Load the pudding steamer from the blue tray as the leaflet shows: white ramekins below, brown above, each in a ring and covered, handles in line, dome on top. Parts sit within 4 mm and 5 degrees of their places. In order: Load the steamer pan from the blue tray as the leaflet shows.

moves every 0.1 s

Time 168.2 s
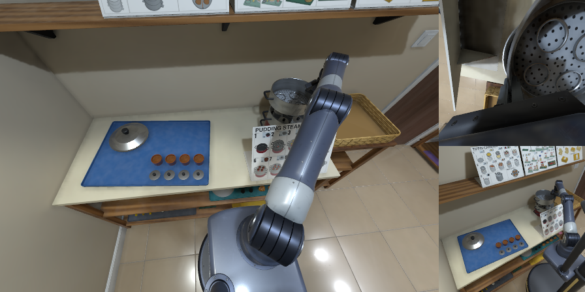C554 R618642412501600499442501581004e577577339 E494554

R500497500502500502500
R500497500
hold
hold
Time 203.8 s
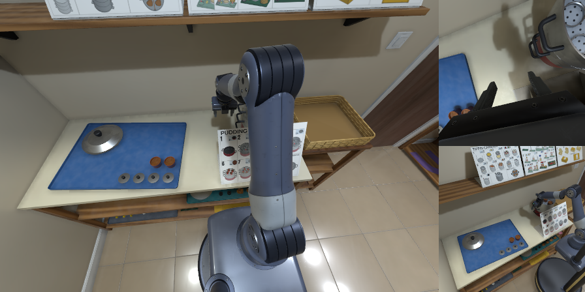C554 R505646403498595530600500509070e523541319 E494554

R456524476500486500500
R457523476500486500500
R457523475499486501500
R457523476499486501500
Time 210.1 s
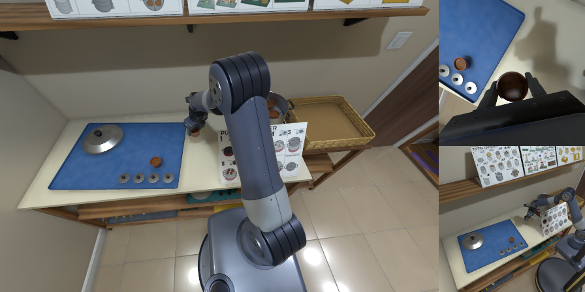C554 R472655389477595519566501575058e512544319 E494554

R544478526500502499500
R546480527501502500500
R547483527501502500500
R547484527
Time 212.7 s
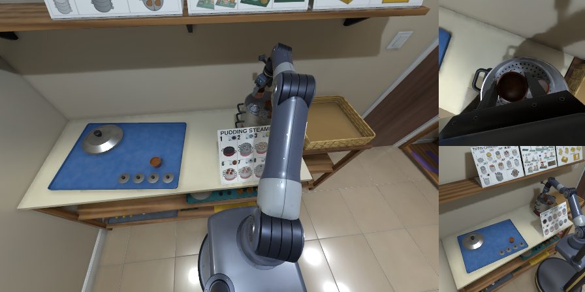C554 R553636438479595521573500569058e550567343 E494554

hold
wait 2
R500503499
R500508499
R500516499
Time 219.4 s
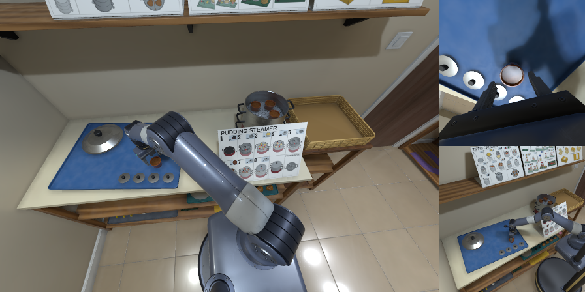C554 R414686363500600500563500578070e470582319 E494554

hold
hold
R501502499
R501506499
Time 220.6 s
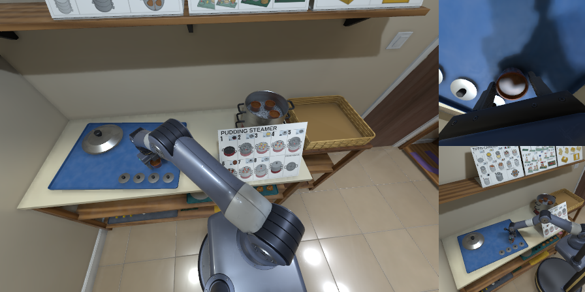C554 R414698363500600500563500578070e468590321 E494554

R501499500500500500460
R501499500500500500460
R501499499500500500460
R501499499500500500460
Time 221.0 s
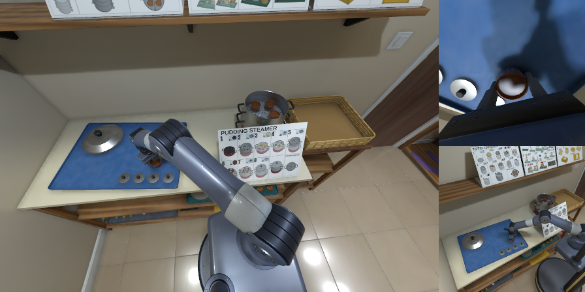C554 R414698364500600500563500578058e468590321 E494554

R501499499500500500490
R501499499500500500490
R501499499500500500490
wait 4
R501494500
R501487500
R501475500
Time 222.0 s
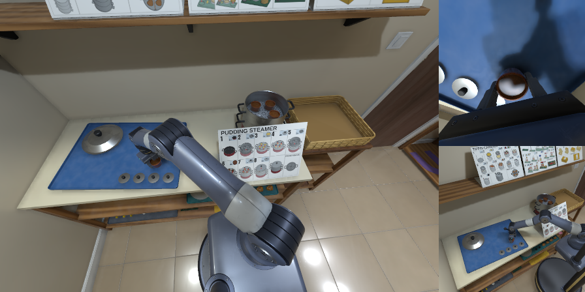C554 R414696364500600500563500578058e469588320 E494554

R503466500500501500500
R509461502500504500500
R517462505500508500500
R530467511500511500500
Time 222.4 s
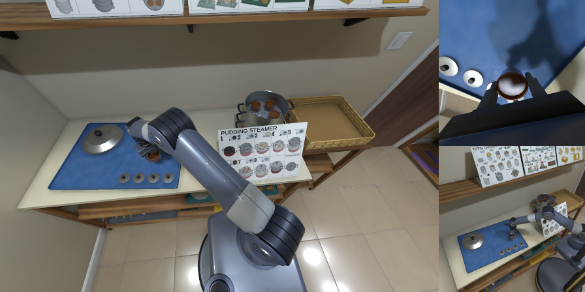C554 R418681365500600500568500573058e473577319 E494554

R541474514500513500500
R548478516500514500500
R549480517500514500500
R550481518500514500500
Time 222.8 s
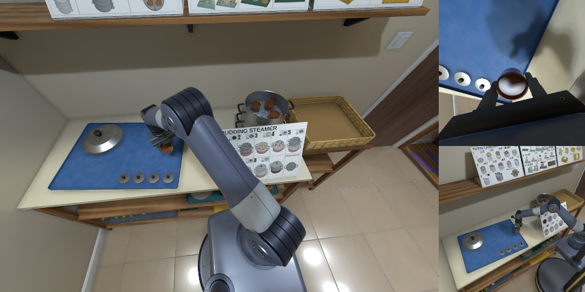C554 R437671372499600500581500558058e485564321 E494554

R550481517500514499500
R550480517500514499500
R549480517500513500500
R550481517500514500500
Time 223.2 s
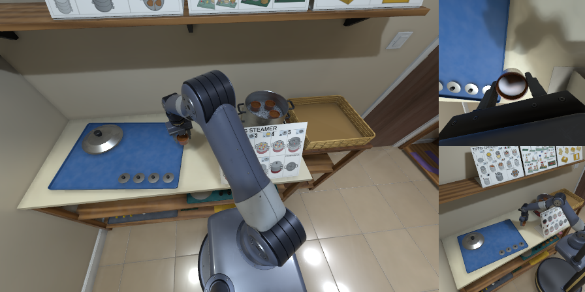C554 R458663380500600500592500540058e498555323 E494554

R550481517500514499500
R550481517500514499500
R550481517500514500500
R550480517500514500500
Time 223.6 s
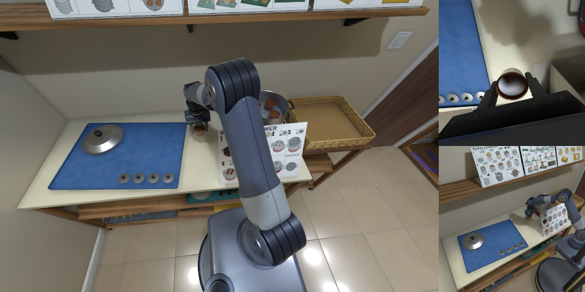C554 R480655387500600500598500520058e510549324 E494554

R550480517500514500500
R550481518500514500500
R550481517500514499500
R549481517500513499500
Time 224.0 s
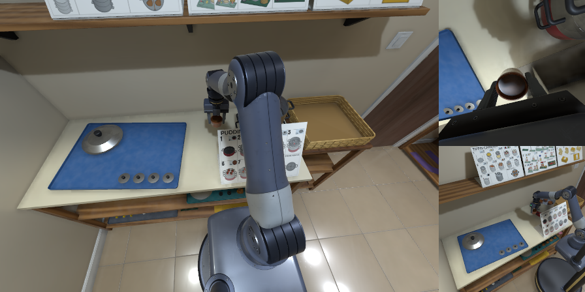C554 R501647395500600500600500498058e520546325 E494554

R550481517500514500500
R550481518500514500500
R550482517500514500500
R550485517500514500500
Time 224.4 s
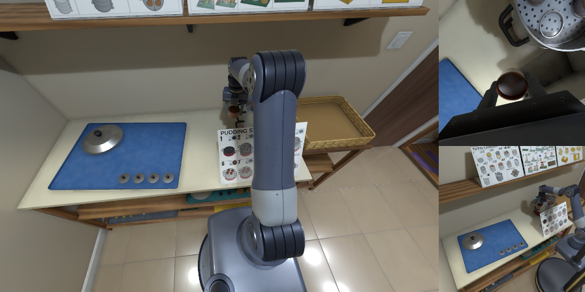C554 R523639403500600499597500477058e531546327 E494554

R551489517501514499500
R552493518501514499500
R550497517500513500500
R544499515500511500500
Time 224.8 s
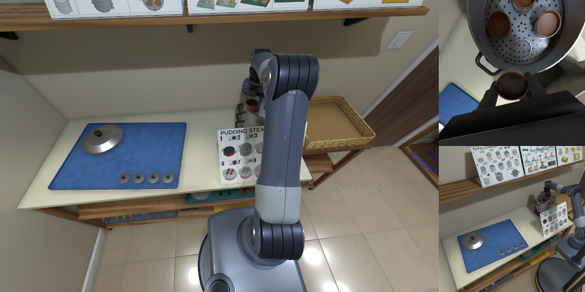C554 R545636411500600500591500458058e540551331 E494554

R536499512500509499500
R525499508500507499500
R514499504501504500500
R506499501501502500500
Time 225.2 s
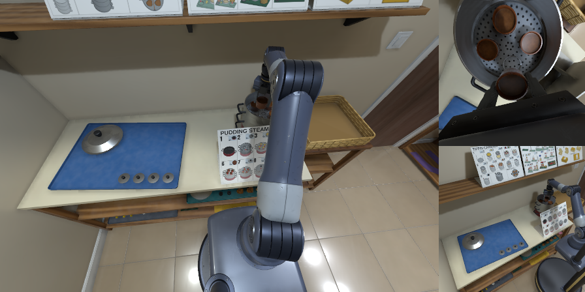C554 R556637415500600500586500448058e545555334 E494554

R502498500
hold
R500499499
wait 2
R499499499
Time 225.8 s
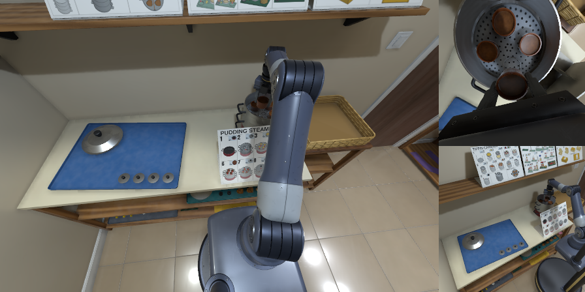C554 R557636415500600500585500448058e546555335 E494554

R499499498
hold
hold
hold
R500503499
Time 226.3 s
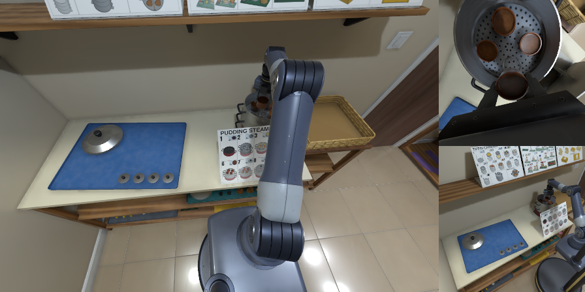C554 R556636415500600500585500448058e545555334 E494554

R500509499
R500517500
R501524500
R501532500
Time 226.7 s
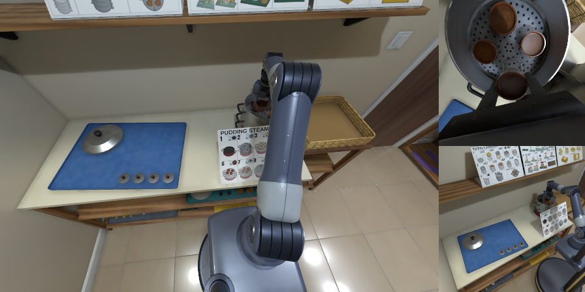C554 R556644415500600500585500448058e546557336 E494554

R501535499
R500532499
R500524499
R500516499
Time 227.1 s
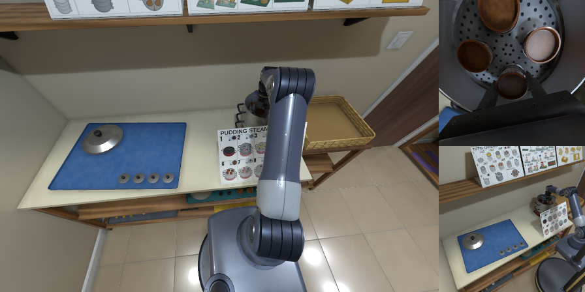C554 R556658416500600500585500448058e546562340 E494554

R500510499
R500506499
R500503499500500500512
R500501499
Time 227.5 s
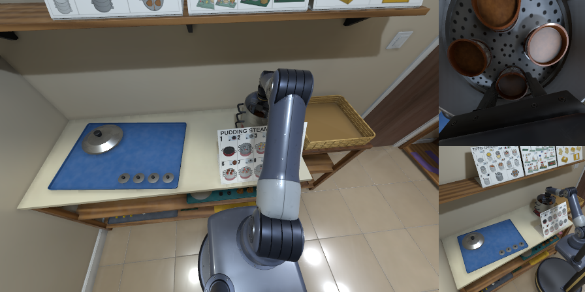C554 R556661416500600500585500448061e546564341 E494554

hold
hold
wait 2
R501494499
R501486499
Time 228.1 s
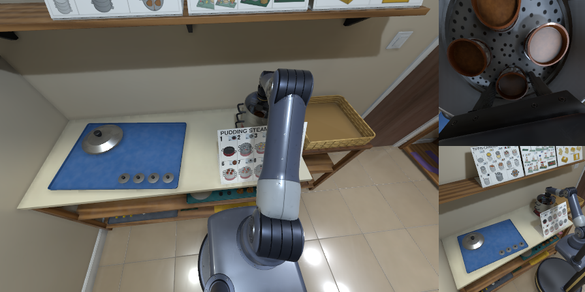C554 R556661416500600500585500448070e546563341 E494554

R500475499
R499466499
R498459499500498500500
R495457497500497500464
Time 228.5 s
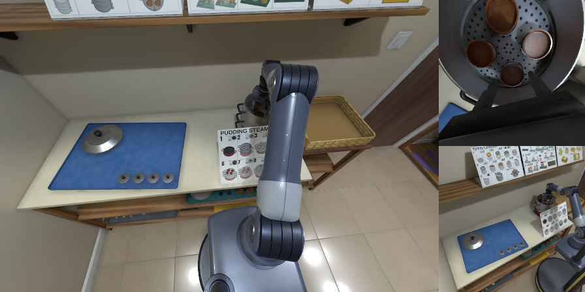C554 R556647416500600500586500449070e546558337 E494554

R486465493501495500500
R476478489501493499500
R464491485501491499500
R455499481502489499500
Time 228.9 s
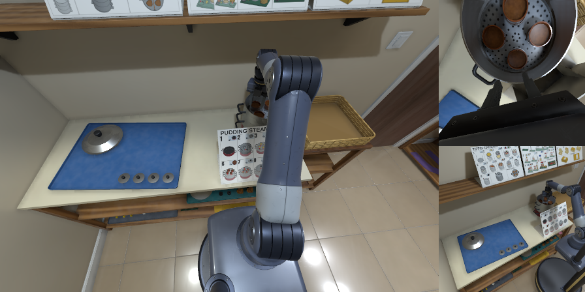C554 R546637412501600502591500458041e540550331 E494554

R451503478502489499500
R449506477502489499500
R449509478502489500500
R451512479502489500500
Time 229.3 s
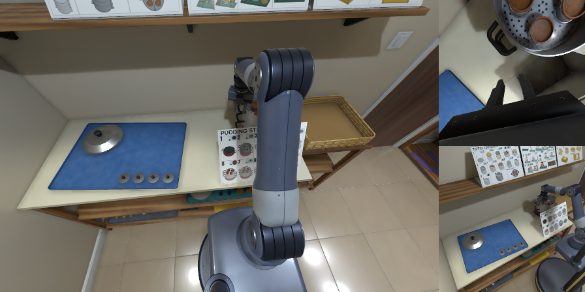C554 R524640403502600505596499474034e531544324 E494554

R451514479503489500500
R451515479503489500500
R450514478502488500500
R451514479502489501500
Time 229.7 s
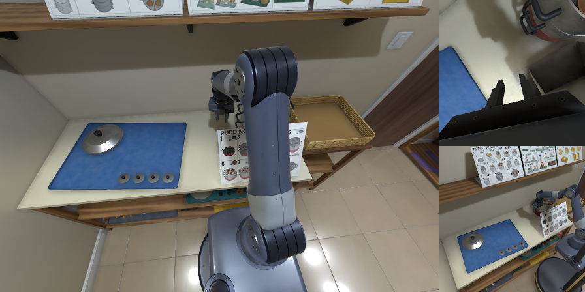C554 R502647394502600509600499491034e521542320 E494554

R451515479502489501500
R451515479502489500500
R451515479502489500500
R451515479502489501500
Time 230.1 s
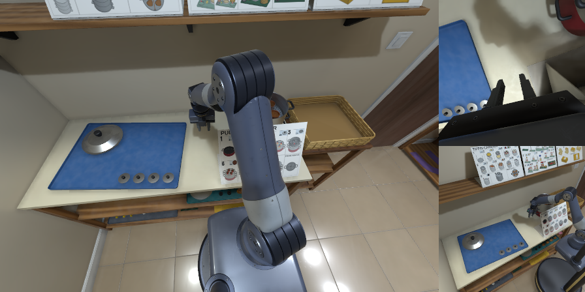C554 R480653385500599513600499507034e511544318 E494554

R451515479503488501500
R451515479503488501500
R451515479502489501500
R451515479502489502500
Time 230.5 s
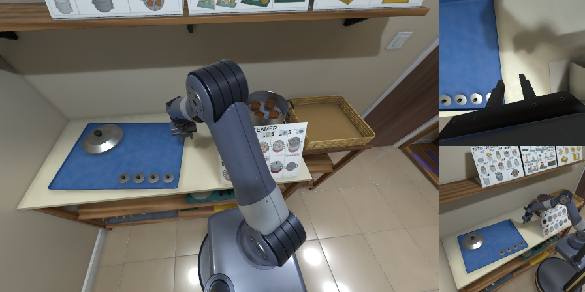C554 R458661376497599516597499525034e499548316 E494554

R451514479502489502500
R451514478502489501500
R451515479502489501500
R451515479502489502500
